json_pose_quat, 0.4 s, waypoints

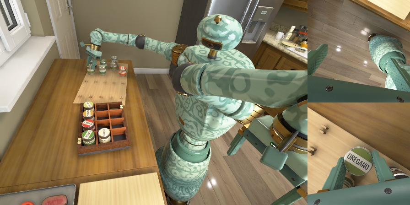R 566 -600 69, 34 15 -93, 42 -91 1, 47. L 348 451 338, 0 0 -100, 0 -100 0, 110. Base. Camera 651 509 649, -39 -68 -63, -91 40 13
{"right": {"position": [0.566, -0.600, 0.069], "rotation": [0.037, -0.959, -0.214, -0.184], "gripper": 0.047}, "left": {"position": [0.348, 0.451, 0.338], "rotation": [0.001, -1.000, 0.001, 0.001], "gripper": 0.110}, "base": [0.000, 0.000, 0.000]}

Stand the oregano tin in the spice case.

{"right": {"position": [0.567, -0.581, 0.135], "rotation": [0.042, -0.957, -0.217, -0.186], "gripper": 0.037}, "left": {"position": [0.348, 0.452, 0.338]}}
